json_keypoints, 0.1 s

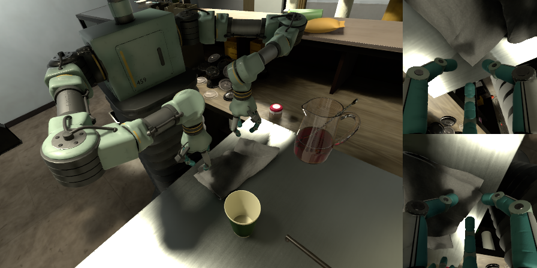R 360 -17 977, 0 -1 -100, -100 10 0, 42, tips 0 -29 146, 25 14 147, -25 15 147. L 347 197 978, 0 0 -100, 17 -99 0, 44, tips 0 30 146, 26 -15 146, -26 -15 147. Camera 769 -218 1519, -65 35 -68, 59 79 -15
{"right": {"points": [360.0, -16.1, 1097.1, 391.3, -19.7, 977.2, 329.7, -13.7, 976.9], "thumb": [0.0, -28.8, 146.5], "index": [25.2, 14.1, 146.7], "middle": [-25.2, 14.6, 146.7]}, "left": {"points": [346.1, 197.1, 1098.3, 352.0, 165.6, 978.3, 341.2, 228.3, 978.2], "thumb": [0.0, 29.6, 146.3], "index": [26.1, -15.4, 146.3], "middle": [-25.6, -14.8, 146.6]}}

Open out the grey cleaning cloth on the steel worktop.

{"right": {"points": [344.8, -16.3, 1069.9, 375.1, -25.5, 950.0, 315.0, -8.8, 949.8], "thumb": [0.0, -29.0, 147.1], "index": [25.6, 14.2, 146.8], "middle": [-25.5, 14.9, 146.8]}, "left": {"points": [341.7, 193.7, 1064.9, 346.7, 167.0, 944.9, 337.5, 220.3, 944.9], "thumb": [0.0, 27.6, 146.3], "index": [24.1, -14.4, 146.2], "middle": [-22.6, -12.8, 145.6]}}
